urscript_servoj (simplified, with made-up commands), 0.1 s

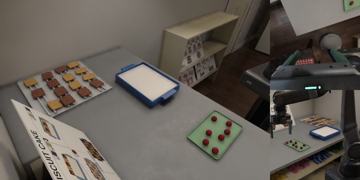R joints -62 21 83 0 76 62, 327 362 1125, 0 0 -100, 0 -100 0, 110. Torso joints 487. Base. Camera 1134 294 1419, -40 -66 -64, -87 49 4
servoj([-1.0745, 0.3653, 1.4566, -0.0007, 1.3204, 1.0744])
rq_move(0)
set_torso([0.487])
set_base([0.000, 0.000, 0.0000])

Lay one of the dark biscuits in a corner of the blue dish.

servoj([-1.0717, 0.3627, 1.4589, 0.0005, 1.3197, 1.0716])
set_base([0.013, -0.018, -0.0001])
